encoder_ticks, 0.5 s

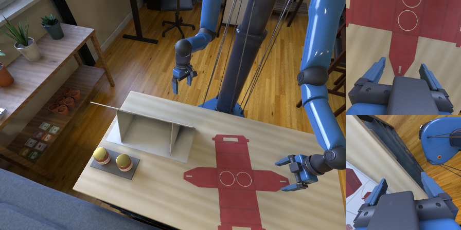R joints 1 -8 123 4 -108 108, 400 -207 101, 13 7 -99, -94 31 -10, 94. L joints 24 35 54 21 -88 -91, 623 364 56, 15 -32 -93, -92 -40 -1, 94. Torso joints 802. Base. Camera 1032 85 847, -49 -28 -82, -47 88 -2
2062,1958,3447,2096,825,3281,94,2316,2444,2661,2288,1045,1017,94,802,0,0,2048

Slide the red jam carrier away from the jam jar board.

2063,1958,3447,2096,825,3281,94,2305,2464,2605,2297,1079,1027,94,802,0,0,2048
